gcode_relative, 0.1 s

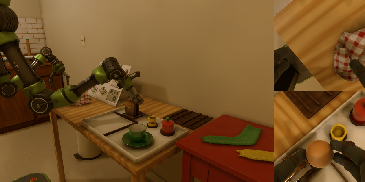R 587 -502 906, 51 -26 -82, -59 -80 -12, 36, tips 0 -27 146, 12 24 147, -12 28 147. L 443 199 897, -1 0 -100, 77 -64 0, 96, tips 0 57 145, 12 -56 147, -12 -56 147. Base. Camera -33 -1179 1201, 64 72 -27, 74 -67 -2

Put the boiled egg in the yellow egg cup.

T1 G91 G1 X4.6 Y-13.5 Z-7.0 A0.0 B0.0 C-0.6 S21.3
T2 G91 G1 X0.0 Y0.0 Z0.0 A0.0 B0.0 C0.0 S96.1
